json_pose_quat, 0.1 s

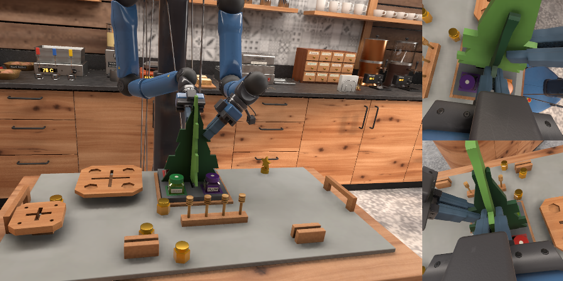R 514 3 232, 84 -1 -54, -1 -100 0, 12. L 542 48 208, 0 -65 -76, -100 0 0, 8. Base. Camera 1496 -185 541, -91 24 -34, 22 97 8
{"right": {"position": [0.514, 0.003, 0.232], "rotation": [0.005, 0.877, -0.005, 0.481], "gripper": 0.012}, "left": {"position": [0.542, 0.048, 0.208], "rotation": [0.244, 0.664, -0.665, 0.242], "gripper": 0.008}, "base": [0.000, 0.000, 0.000]}

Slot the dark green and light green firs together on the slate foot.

{"right": {"position": [0.513, 0.003, 0.220], "rotation": [0.005, 0.876, -0.004, 0.482], "gripper": 0.000}, "left": {"rotation": [0.245, 0.663, -0.664, 0.242], "gripper": 0.000}}
